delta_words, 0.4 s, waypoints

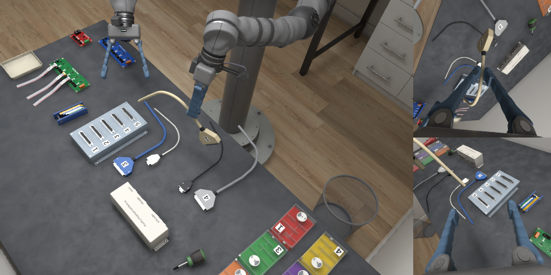R -191 936 894, 6 64 -77, -100 0 -7, 124. L 31 854 693, -22 94 -26, -34 -33 -88, 7. Camera 1073, 6 82 58, 100 -8 0

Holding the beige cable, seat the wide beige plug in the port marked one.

R right 0 L right 4 away 3 tipaway 4 ccw 8 tipleft 3 close 7
